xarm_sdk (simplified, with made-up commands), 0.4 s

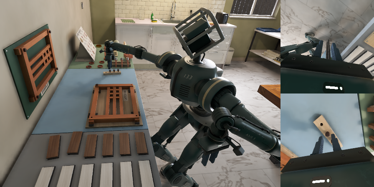R 298 -769 70, 0 1 -100, -55 -84 -1, 27. L 260 418 131, 0 0 -100, 100 -5 0, 28. Base. Camera 736 739 712, -39 -77 -50, -90 42 5
right.set_servo_cartesian([297.8, -768.8, 69.9, -179.4, 0.1, -33.4])
right.set_gripper_position(207)
left.set_servo_cartesian([259.8, 418.1, 131.4, 179.8, -0.1, 86.9])
left.set_gripper_position(214)
base.move(0.0, 0.0, 0.0)

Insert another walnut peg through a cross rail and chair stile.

right.set_servo_cartesian([297.3, -769.6, 63.9, -179.7, 0.0, -33.4])
left.set_servo_cartesian([259.7, 418.2, 131.4, 179.8, -0.2, 86.9])
base.move(-0.1, -0.1, 0.0)
